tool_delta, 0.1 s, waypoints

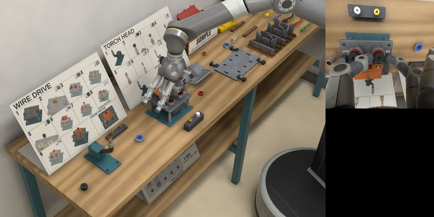R 37 1237 1432, -7 99 -8, -64 -10 -76, 29, tips 0 -27 176, 30 116 165, 0 25 178, -30 124 157. Base. Camera 2221, 0 68 74, 100 0 0

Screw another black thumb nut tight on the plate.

R500500500500500500491t500506500i500509492m500495500r500499501 B499500500
